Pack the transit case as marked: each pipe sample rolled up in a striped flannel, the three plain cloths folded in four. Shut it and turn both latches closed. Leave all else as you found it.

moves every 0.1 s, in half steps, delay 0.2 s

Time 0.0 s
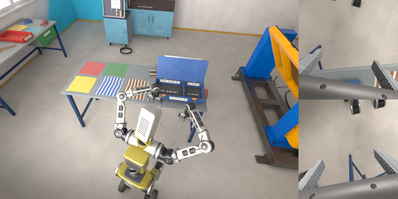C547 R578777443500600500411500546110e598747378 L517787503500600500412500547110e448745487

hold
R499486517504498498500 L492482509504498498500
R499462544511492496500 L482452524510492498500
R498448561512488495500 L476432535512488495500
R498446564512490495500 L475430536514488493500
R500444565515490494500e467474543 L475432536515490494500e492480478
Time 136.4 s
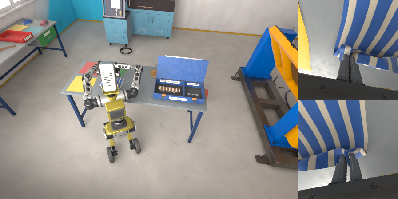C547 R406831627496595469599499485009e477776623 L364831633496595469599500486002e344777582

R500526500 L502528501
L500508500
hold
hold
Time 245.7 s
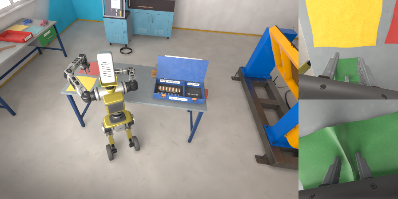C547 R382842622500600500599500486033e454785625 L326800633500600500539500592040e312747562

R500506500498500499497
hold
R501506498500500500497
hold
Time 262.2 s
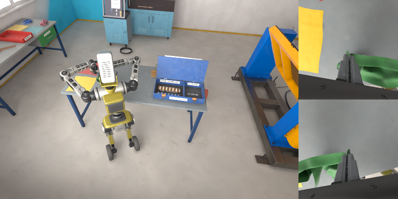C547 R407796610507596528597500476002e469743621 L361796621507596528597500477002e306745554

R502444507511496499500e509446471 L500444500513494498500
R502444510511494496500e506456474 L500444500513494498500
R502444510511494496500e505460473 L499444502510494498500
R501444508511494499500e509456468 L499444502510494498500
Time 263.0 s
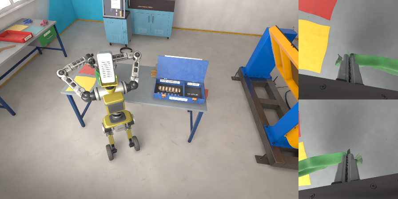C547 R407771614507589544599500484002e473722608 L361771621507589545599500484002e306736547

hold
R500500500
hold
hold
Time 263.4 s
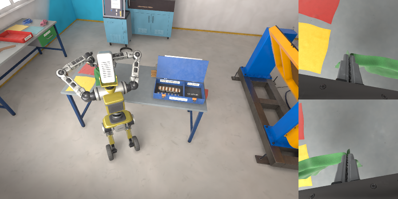C547 R407768614507588546599500485002e473721607 L361768621507589546599500485002e306736547

hold
hold
hold
hold
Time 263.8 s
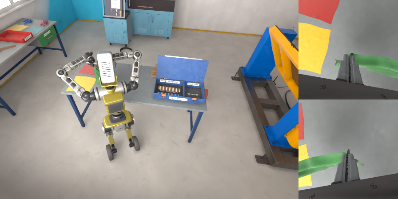C547 R407768614507588546599500485002e473721607 L361768621507589546599500485002e306736547

hold
hold
hold
hold
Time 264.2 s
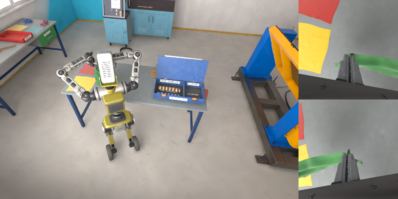C547 R407768614507588546599500485002e473721607 L361768621507589546599500485002e306736547

hold
hold
hold
hold
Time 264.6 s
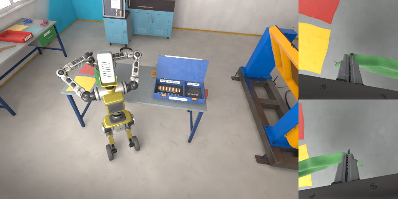C547 R407768614507588546599500485002e473721607 L361768621507589546599500485002e306736547

hold
hold
hold
hold
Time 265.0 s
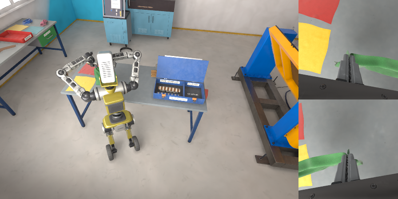C547 R407768614507588546599500485002e473721607 L361768621507589546599500485002e306736547

hold
hold
hold
hold
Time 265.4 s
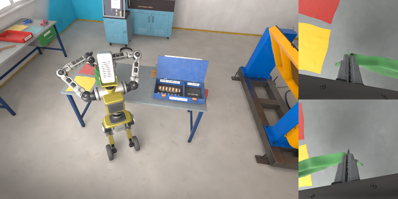C547 R407768614507588546599500485002e473721607 L361768621507589546599500485002e306736547

hold
hold
hold
hold
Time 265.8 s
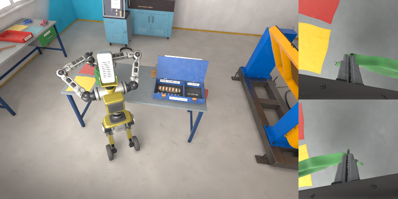C547 R407768614507588546599500485002e473721607 L361768621507589546599500485002e306736547

hold
hold
hold
hold
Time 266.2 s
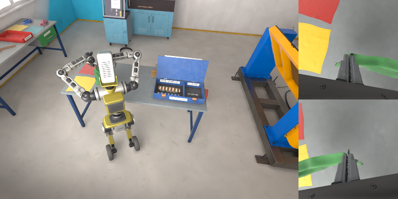C547 R407768614507588546599500485002e473721607 L361768621507589546599500485002e306736547

hold
hold
hold
R497500482496498502500 L497500482497500500500
R494502464493498502500 L495500462492500501500
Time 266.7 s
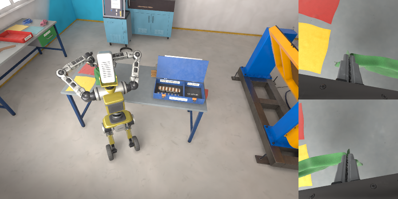C547 R407768614507588546599500485002e473721607 L361768621507589546599500485002e306736547

R495502456492500501500 L495500456492500501500
R495502456490500499500 L494502458492500501500
R495504459490500502500 L494504458490500502500
R494504458490500502500 L495502459490500502500e496492481
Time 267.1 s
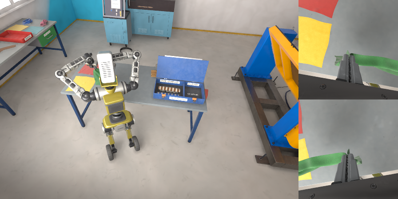C547 R406769605506591541599500486002e471720606 L360769612506591541599500485002e304736543

R494504458490498502500 L495502459489500501500
R494504461490498502500 L492504459489498501500
R494508461489500501500 L494508461489500501500
R495512459486500501500 L495512459489500501500
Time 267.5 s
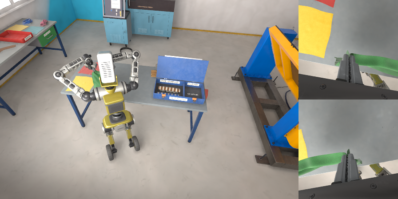C547 R405769596504594534599500486002e469719605 L358769603505594534599500486002e302735539

R495516459487500502500 L495516459487500502500
R494516464489500501500 L496516465487500502500
R497512479 L495512478
R498504493497500500500
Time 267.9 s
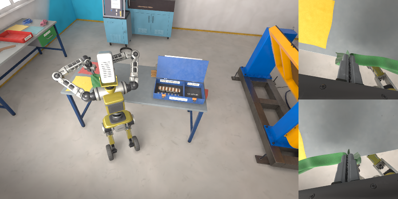C547 R404772588504597525599500486002e466719605 L357772594504597525599500485002e301736537

hold
hold
R500502503 L502502501
R502516510496500502500 L502514510497500500500
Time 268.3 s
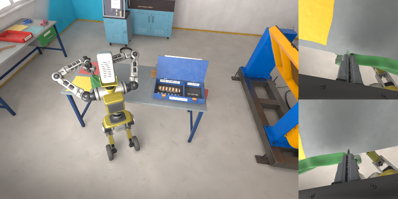C547 R403773587503597524599500486002e466719605 L357773593504597524599500485002e300737536

R504530519493500502500 L503528521493500502500
R504534527492500501500 L504534527490500502500
R502534525492500501500 L505534525492500501500
R503534524494500500500 L505534525494500500500
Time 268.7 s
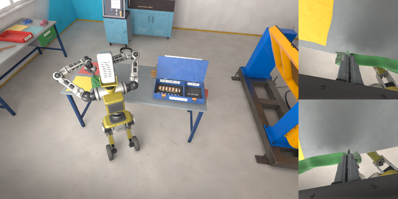C547 R404778590503598520599500486002e468723609 L358778597503598520599500485002e302738541

R505532525496500502500 L504532527496498502500
R505530528496500502500 L504532527
R504530527497500500500 L505532528497500500500
R502532528497500500500 L505530528e512504523
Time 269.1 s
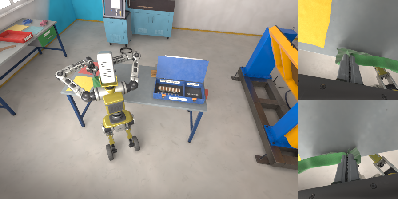C547 R405786596502599516599500485002e471729613 L359785603502599516599500486002e304740547

R504532529497498500500 L504530529497500500500
R505530528497500500500 L504530529497500500500
R504530529497500500500 L504530529497500500500
R504530529497500500500 L502530528
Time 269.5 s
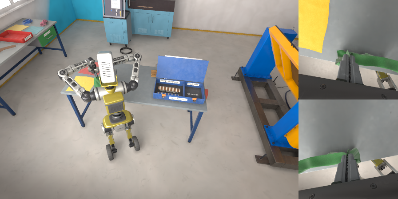C547 R406793602502599513599500485002e473734616 L360792609502599513599500485002e306742552

R504530529497500500500e513514506 L505530528497500500500
R504530529497500500500e510516506 L505530528
R504528529 L504530529497500500500
R505530528499500502500 L504530529
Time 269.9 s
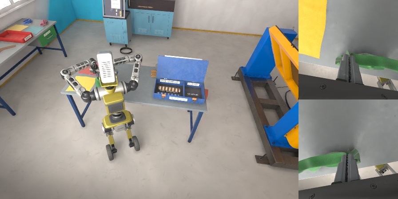C547 R407799609502599511599500486002e476739618 L361799616502599511599500485002e309745558

R505530528 L504530529499500502500
R504532529499500502500 L505532528
R504530529 L504532529
R505530528498500499500 L504530529
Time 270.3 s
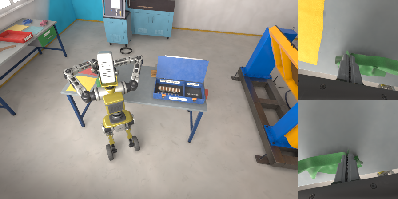C547 R408806615501600510599500485002e478743620 L362806622501600510599500485002e313748563

R502530528 L504530529498498499500
R504532529499500502500 L502530528
R505532528 L505530528499500502500
R505530528 L505532528
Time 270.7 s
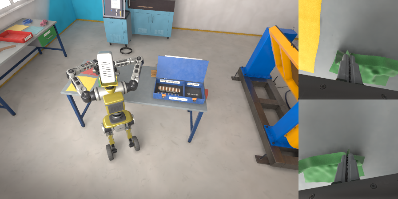C547 R408813622501600508599500485002e479748622 L362813629502600508599500486002e316753568

R504530529498500499500 L504532529500500500500
R504530529 L504530529
R502530528 L504530529500500500500
R505530528499500502500 L505530528
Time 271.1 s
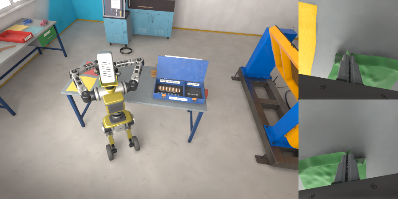C547 R409820628502600507599500485002e480752623 L363820635501600508599500486002e321757573

R504530527 L504528527499500502500
R501518517 L503518515
hold
L500500500501500498500
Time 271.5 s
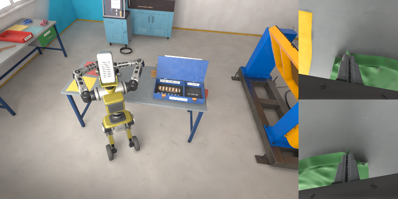C547 R410826634501600506599500485002e480756624 L364826640500600507599501485002e326761576

hold
hold
hold
hold
R502510513 L501510511
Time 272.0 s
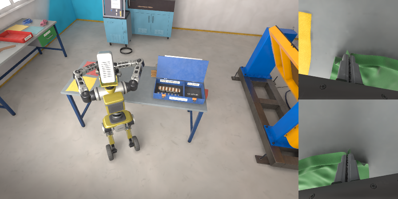C547 R410826634501600507599500485002e480756624 L364826640501600507599500485002e325761576

R505522525 L503522524
R505528528 L504528529
R506526526 L502526528
R505526525 L502526525
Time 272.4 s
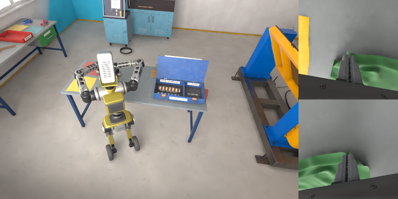C547 R411829638501600506599500485002e480758624 L365829645501600507599500485002e329764579

R504526527e496506502 L505528525
R502528525 L505528525
R502526525502498501500 L504528527
R503528524 L502528525
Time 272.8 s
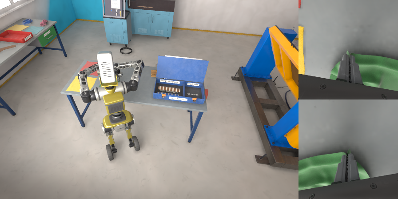C547 R412835644501600506599500485002e479760625 L366836650501600507599500485002e336769582

R505526522 L503526521
R502518513 L502516513
L502506504
hold
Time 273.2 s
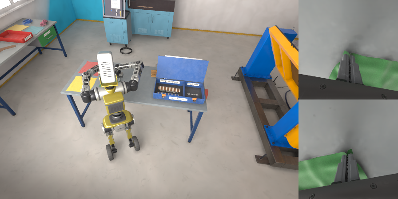C547 R412841648500600507599501486002e478764625 L366841655501600507599500485002e342774584

hold
R502504501498502499500 L500504500497498497500
R503508500496502499500 L499508502496498499500
R503508500 L500508500497500500500
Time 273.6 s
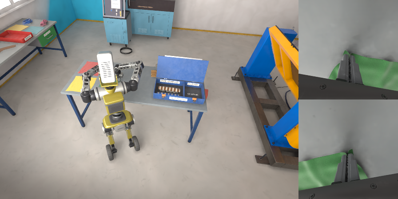C547 R412841648501600507599500485002e478764625 L366841655502600506599499486002e343774584

hold
hold
hold
hold
hold
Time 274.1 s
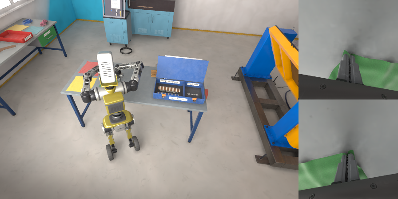C547 R413842648501600505599500485002e478764625 L366842655502600505599499486002e344775584

R500502500500500500510 L497502500500500500510
R506502500 L493502502
R513502498500500500516 L487502502500500500516
R515500497 L486500501
R515500497500500500512 L486500501500500500512
R514500499 L486502501
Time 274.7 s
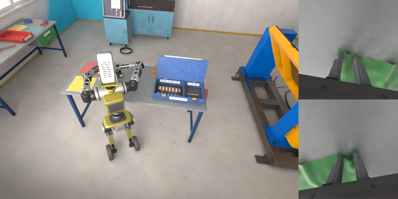C547 R415842648501600505599500485024e480764625 L364842655502600505599499486024e343775584

R513502498 L487502502
R508504499 L490502502
R504506501 L497504500
R503506500
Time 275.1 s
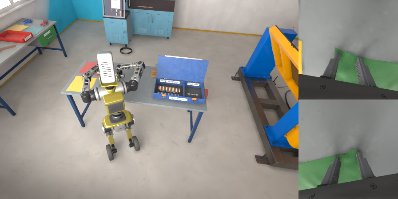C547 R417842647501600505599500485036e482764624 L361842655502600505599499486036e343776584

hold
hold
R501482498496500499503 L498468496494500500503
R501456498493500499504 L498432490490500502504
R500440500494500500500 L501418483493500502500
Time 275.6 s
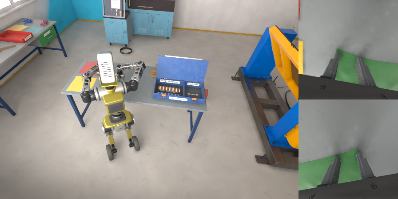C547 R418841647501600504599500485039e483764624 L361840655501600503599499486038e343774584

R498440499494500500500 L501424474496500502500
R494440500 L498428462
R493438502 L500430448
R493438502 L500434438
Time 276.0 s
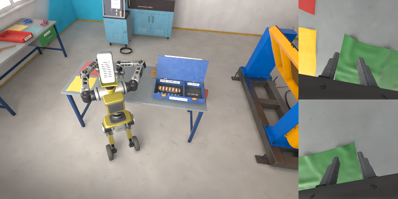C547 R417828647501600500599499485040e484759623 L361823649500600500599500486040e336764582

R489440504 L503438429
R488446505 L505448426
R486454504 L508458426
R483462504e480478499 L512472427
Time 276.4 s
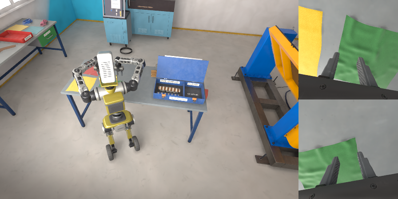C547 R415815648501600500599499485040e482754623 L361809634500600501599500486040e323754573

R476466506 L518482429
R467470508 L524490428
R457472508 L529492428
R447474507 L535492428e487482481
